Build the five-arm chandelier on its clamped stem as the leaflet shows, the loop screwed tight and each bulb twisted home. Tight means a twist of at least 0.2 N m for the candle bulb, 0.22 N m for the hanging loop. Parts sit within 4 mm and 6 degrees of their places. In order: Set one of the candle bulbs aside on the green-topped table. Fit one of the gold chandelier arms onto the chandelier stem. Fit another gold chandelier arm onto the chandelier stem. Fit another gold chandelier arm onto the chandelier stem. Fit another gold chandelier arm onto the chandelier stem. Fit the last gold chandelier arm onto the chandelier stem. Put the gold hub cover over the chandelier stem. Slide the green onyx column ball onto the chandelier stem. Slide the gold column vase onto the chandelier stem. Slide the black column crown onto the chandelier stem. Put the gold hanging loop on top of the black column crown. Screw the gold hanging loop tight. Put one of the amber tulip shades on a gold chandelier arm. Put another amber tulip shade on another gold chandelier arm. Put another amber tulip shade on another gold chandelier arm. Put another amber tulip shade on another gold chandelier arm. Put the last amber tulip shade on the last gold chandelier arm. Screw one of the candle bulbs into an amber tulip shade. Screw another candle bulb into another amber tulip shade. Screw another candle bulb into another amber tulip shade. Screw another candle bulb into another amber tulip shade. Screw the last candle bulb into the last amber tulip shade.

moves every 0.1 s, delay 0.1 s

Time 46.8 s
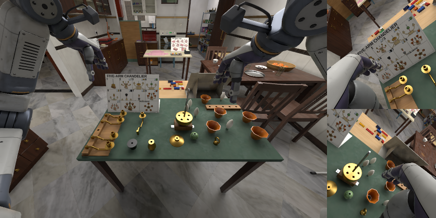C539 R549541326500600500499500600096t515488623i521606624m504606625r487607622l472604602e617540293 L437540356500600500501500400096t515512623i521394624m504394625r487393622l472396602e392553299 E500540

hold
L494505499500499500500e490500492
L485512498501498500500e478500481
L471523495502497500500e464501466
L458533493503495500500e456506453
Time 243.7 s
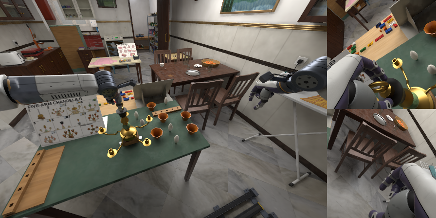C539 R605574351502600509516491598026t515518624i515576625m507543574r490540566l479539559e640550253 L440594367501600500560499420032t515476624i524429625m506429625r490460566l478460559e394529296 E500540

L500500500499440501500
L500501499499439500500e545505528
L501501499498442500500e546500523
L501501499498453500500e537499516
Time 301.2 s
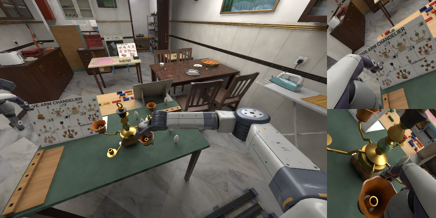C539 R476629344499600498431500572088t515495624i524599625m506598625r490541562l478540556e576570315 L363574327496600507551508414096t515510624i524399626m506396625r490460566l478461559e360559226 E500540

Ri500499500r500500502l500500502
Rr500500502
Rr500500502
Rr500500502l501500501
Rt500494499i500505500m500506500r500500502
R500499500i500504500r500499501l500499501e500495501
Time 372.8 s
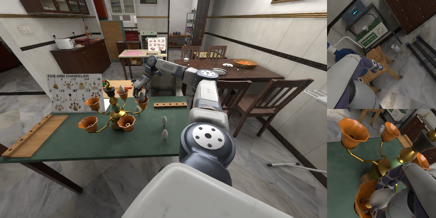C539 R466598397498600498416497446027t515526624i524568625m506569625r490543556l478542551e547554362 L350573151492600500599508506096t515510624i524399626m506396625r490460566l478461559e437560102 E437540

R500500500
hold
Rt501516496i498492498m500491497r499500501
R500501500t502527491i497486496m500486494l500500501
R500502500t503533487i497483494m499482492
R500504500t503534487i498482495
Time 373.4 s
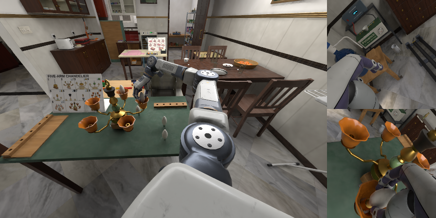C539 R466598397498600498416497446026t515526624i523568625m506568625r489543556l478542551e547554362 L350573151492600500599508506096t515510624i524399626m506396625r490460566l478461559e437560102 E437540

R500505500
R500505500r500500499l501500499
R500504500500501500500t503531488i498485495m500484494
R500503500500508500500t503532487i498484494m500483493
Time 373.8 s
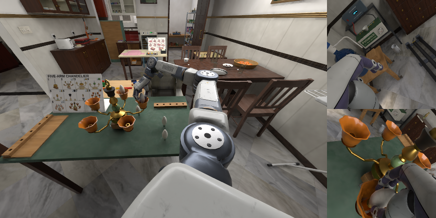C539 R466599397498600498415497447026t515527624i523567625m506568625r490543556l478542551e547555362 L350573151492600500599508506096t515510624i524399626m506396625r490460566l478461559e437560102 E437540

R500503500500517500500t503533487i498483494m500482493
R500503500500527499500r500501500
R500502500500534499500
R500503500500538500500
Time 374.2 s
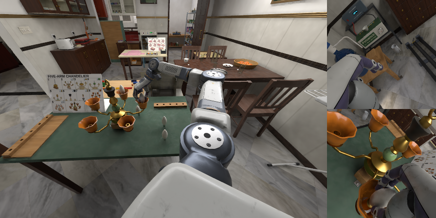C539 R466600397498600499402498479026t514527624i524567625m506568625r490543556l478542551e555554359 L350573151491600500599509506096t515510624i524399626m506396625r490460566l478461559e437560103 E437540

R500503500500539500500
R500502500500540500500
R500502500500540500500
R500503500500539500500
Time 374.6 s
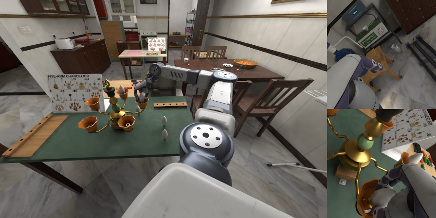C539 R466600397498600500406498535026t514527624i524567625m506568625r490543556l478542551e564553355 L350573151491600500599508506096t515510624i524399626m506396625r490460566l478461559e437560102 E437540

R500503500500539499500
R500502500500540499500
R500502500500540499500
R500502500500540499500t506532488m500482493
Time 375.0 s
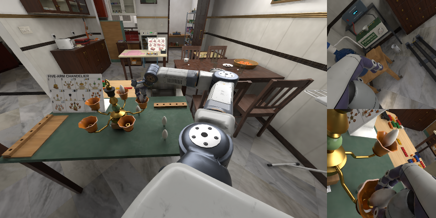C539 R465600397499600500439499580026t512527624i524567625m507569625r490543556l478542551e562553356 L350573151492600500599508506096t515510624i524399626m506396625r490460566l478461559e437560102 E437540

R500502501500539499500
R500502501500532499500t509531488i497485495m499482493
R501502500500524499500t511530489i497486496m498483494
R501502501500514499500t513529490i497487496m497483494
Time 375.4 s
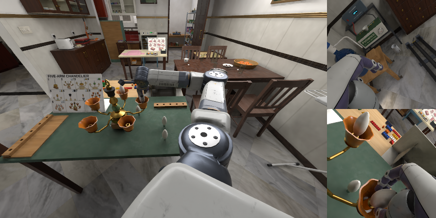C539 R465600397499600501480499598025t507527623i524565624m509570625r490543556l478542551e554555360 L350573151492600500599508506096t515510624i524399626m506396625r490460566l478461559e437560102 E437540

R502502501t515528491i497488497
Rt516527491i497489497
Ri497490497m498483494
Rt513520495i498492498m499488496
Rt504507499i499497499m500496499
Rt499499500i500501500m500501500
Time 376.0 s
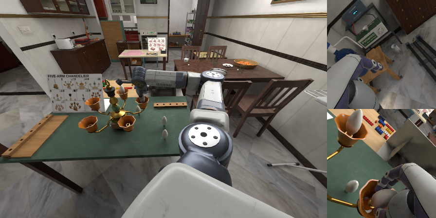C539 R465600397500600501484499599026t509526624i524565625m507570625r490543556l478542551e552555360 L350573151492600500599508506096t515510624i524399626m506396625r490460566l478461559e437560102 E437540

Rt499497500i500503500m500503500
Rt499496500i500505500m500505500
Rt503489500i499511500m500509500r500498503l500499503
Rt505492500i499511500m499504500r500499503
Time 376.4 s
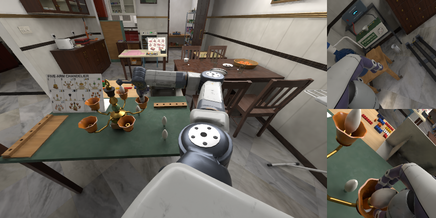C539 R465600397500600501485499599038t509521624i524572625m507576626r490543557l478541551e552555360 L350573151492600500599508506096t515510624i524399626m506396625r490460566l478461559e437560102 E437540

Rt505496500i499505500r500498506l501498506
Rt505498501r500499504l500499503
Rr500500502
Rt503498501r500500502l500500502
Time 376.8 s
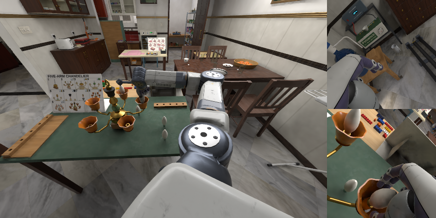C539 R465600397500600501485499599044t514518624i523577625m506576625r490541562l478539556e552555360 L350573151491600500599509506096t515510624i524399626m506396625r490460566l478461559e437560102 E437540

Rt503498501m500501500
Rt502498500r500500502
R500500500t502497500m500502500r500500502l501500502
R500497500
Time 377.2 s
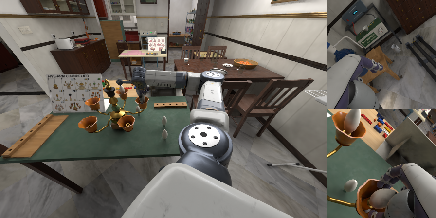C539 R465600397500600501485499599044t516518625i523577625m506576625r490541564l478539558e552555360 L350573151491600500599509506096t515510624i524399626m506396625r490460566l478461559e437560102 E437540

R500491500m500503500
R500480500t500498500m500501500r500499501
R500469500t499501500i500501501
R500461501500497501500t499506499i500499500m500497499r500499500
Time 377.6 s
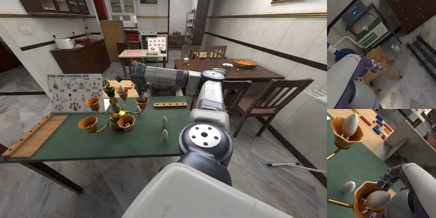C539 R465594397500600501485499599048t517515625i523577625m506578625r490540566l479539559e552554360 L350573151492600500599508506096t515510624i524399626m506396625r490460566l478461559e437560102 E437540

R499458505500492502500t498501500i501500500m501500500
R499461514500482503500t499500500i500499500m500499500
R499469522500470505500
R502496529499463507500
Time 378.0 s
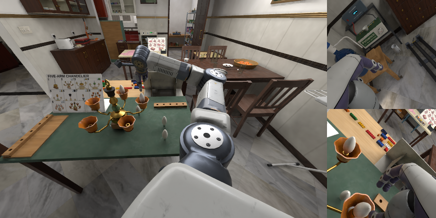C539 R464576402496600500460498592045t515517624i524577625m506577625r490540566l479539559e554553359 L350573151492600500599508506096t515510624i524399626m506396625r490460566l478461559e437560102 E437540

R505524532498462507500
R506539532498465507500
R505542531498467507500
R502542526498468507500
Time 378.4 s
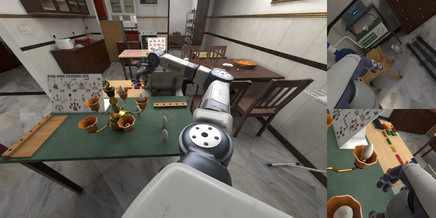C539 R466589414488599492420496560044t515517624i523577625m506577625r490540566l479539559e558553358 L350573151491600500599509506096t515510624i524399626m506396625r490460566l478461559e437560102 E437540

R497543519498466507500
R489543510497464506500
R478542497496463505500
R472538487495465505500e437518512
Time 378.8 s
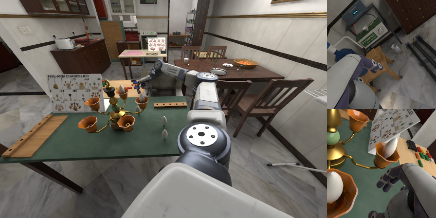C539 R461606418487597480401490514044t515517624i523577625m506577625r490540566l479539559e541559363 L350573151491600500599509506096t515510624i524399626m506396625r490460566l478461559e437560102 E437540

R475529486496472504500
R483517490498482502500
R493509494499491500500
R499502498
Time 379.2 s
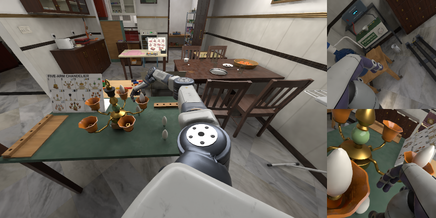C539 R454615413491596472402486485044t515517624i523577625m506577625r490540566l479539559e523564365 L350573151492600500599508506096t515510624i524399626m506396625r490460566l478461559e437560102 E437540

hold
hold
R499506498
R499514496
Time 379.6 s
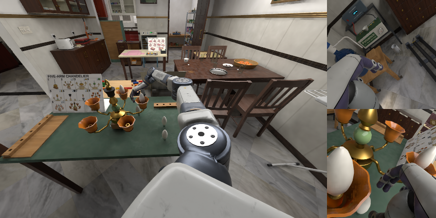C539 R454616413491596472402486485044t515517624i523577625m506577625r490540566l479539559e523564365 L350573151492600500599508506096t515510624i524399626m506396625r490460566l478461559e437560102 E437540

R499522494
R499528493
R498529492
R497526492
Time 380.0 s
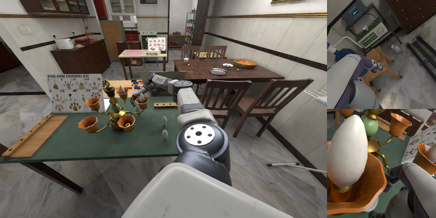C539 R453627410491596472402486485044t515517624i523577625m506577625r490540566l479539559e524569364 L350573151492600500599508506096t515510624i524399626m506396625r490460566l478461559e437560102 E437540

R498520494
R499514496
R499507498
hold
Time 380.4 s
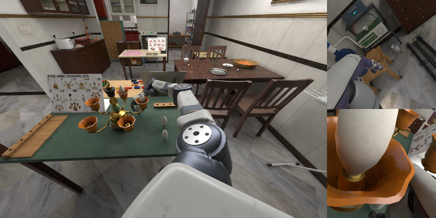C539 R453633408491596472402486485044t515517624i523577625m506577625r490540566l479539559e524571364 L350573151492600500599508506096t515510624i524399626m506396625r490460566l478461559e437560102 E437540

hold
Rt500506500i500494500m500495500
Rt500512500i500488500m500489500
Rt500508500i500492500m500492500
Rt500505499i500498499m500498499
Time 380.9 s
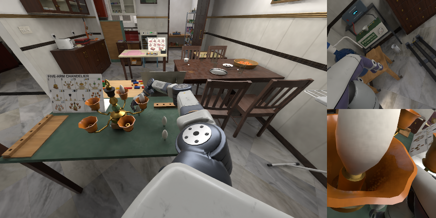C539 R452633408491596472402486485030t515524625i524569626m506569625r490540566l479539559e524571364 L350573151492600500599508506096t515510624i524399626m506396625r490460566l478461559e437560102 E437540

Rt501509498i500497499m500498499r500501498l500500498
Rt501514496i499494498m500495498r500500497
Rr500500497l501500497
Rt501513497i499492498m500493498r500500497
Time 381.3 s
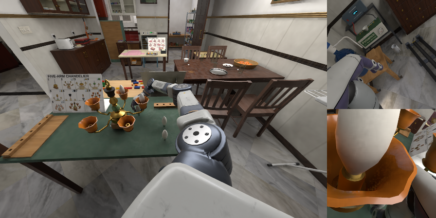C539 R453633408491596472402486485028t515526624i524569625m506570625r490540563l479539558e524571364 L350573151492600500599508506096t515510624i524399626m506396625r490460566l478461559e437560102 E437540

R500499500r500500497l501501498
R501496500r500500497l500500498
R503493501r500500497l500500498
R512492505
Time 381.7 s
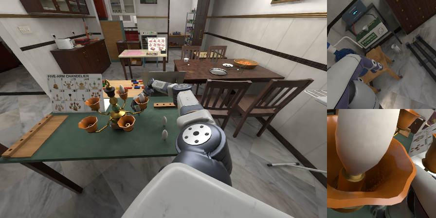C539 R453632408491596472402486485028t515526624i524569625m506569625r490540560l479540555e524571364 L350573151492600500599508506096t515510624i524399626m506396625r490460566l478461559e437560102 E437540

R522493510r500501498l500501498
R527492513
R526488515
R521478520r500501499l500501498
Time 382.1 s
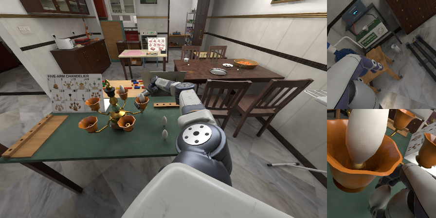C539 R461628412491596472402486485028t515526624i524569625m506569625r490541558l479541553e527569364 L350573151491600500599509506096t515510624i524399626m506396625r490460566l478461559e437560102 E437540

R516472522
R510475518
R506481513r499501499
R503488507e462491497
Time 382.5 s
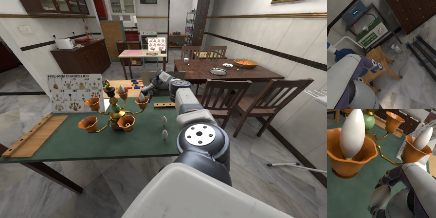C539 R468618420490596472402486485028t515526624i524568625m506569625r490542557l478541551e514566364 L350573151491600500599509506096t515510624i524399626m506396625r490460566l478461559e437560102 E437540

R501494502e478494498
hold
hold
R500500501500500500500
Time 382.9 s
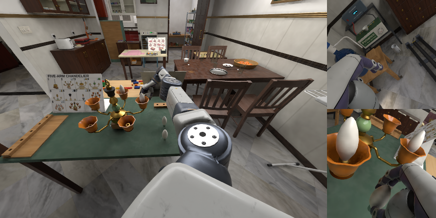C539 R469616421491596472402486485028t515526624i524568625m506569625r490542556l478541551e509564364 L350573151492600500599508506096t515510624i524399626m506396625r490460566l478461559e437560102 E437540

R499496502500503500500e526503504
R500488501500506500500
R502478500500511500500
R502472499500514501500
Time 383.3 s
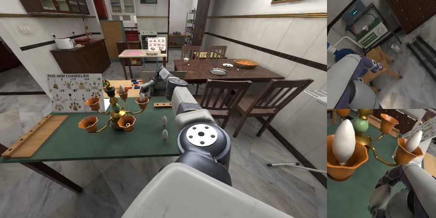C539 R469613422490596473401487491028t515526624i524568625m506569625r490542556l478541551e526564364 L350573151492600500599508506096t515510624i524399626m506396625r490460566l478461559e437560102 E437540

R500475499500513501500
R500482499500509500500
R499491499500505500500
hold
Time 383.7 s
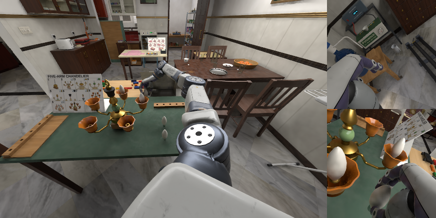C539 R468604422486596475401486506028t515526624i524568625m506569625r490542556l478541551e536562364 L350573151491600500599509506096t515510624i524399626m506396625r490460566l478461559e437560102 E437540

hold
hold
R498488497
R495474494
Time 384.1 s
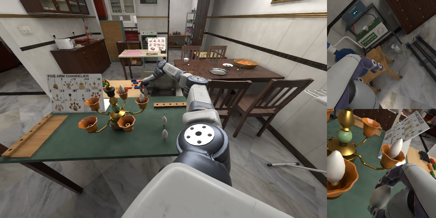C539 R468603421485596475401486507028t515526624i524568625m506569625r490542556l478541551e538561364 L350573151492600500599508506096t515510624i524399626m506396625r490460566l478461559e437560102 E437540

R492457491500501500500
R489445488500502500500
R488439486500502500500
R488439486500502500500
